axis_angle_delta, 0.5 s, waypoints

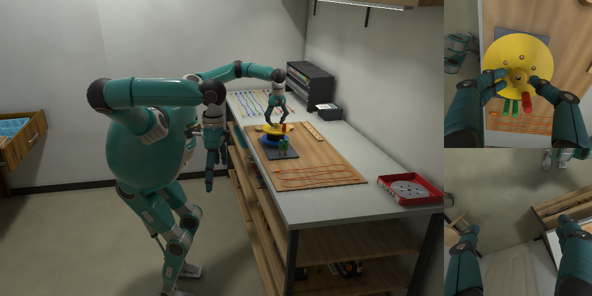R 367 -485 296, 0 0 -100, 0 100 0, 126, tips 0 -75 146, 12 74 147, -12 74 147. L 495 303 141, 0 0 -100, 89 45 0, 37, tips 0 28 145, 12 -27 147, -12 -26 146. Base. Camera 569 -1283 785, -20 87 -45, 98 21 -2

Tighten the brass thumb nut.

right position: 0.0 0.0 0.0
left position: 0.0 0.0 -0.8; rotation: 0.00 0.00 1.00 62.6; gripper: 3.7; thumb: 0.0 0.0 0.0; index: 0.0 0.1 0.0; middle: 0.0 0.0 0.0
base: 0.0 0.0 0.0
